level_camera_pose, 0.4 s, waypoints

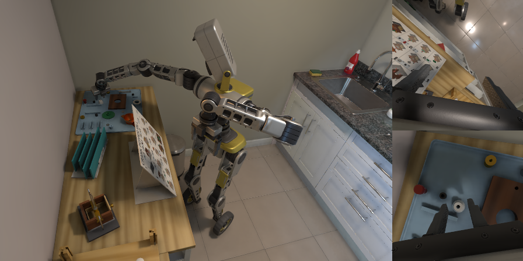R -573 992 1421, -29 90 33, 76 0 65, 40. L 92 702 723, 0 100 0, 71 0 -70, 110. Base. Camera 1047, 5 66 75, 100 -8 0
R357748605471590533576500565040 L523676431500600500571500430110 B500500500

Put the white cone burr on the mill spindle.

R357753605469590531571500570037
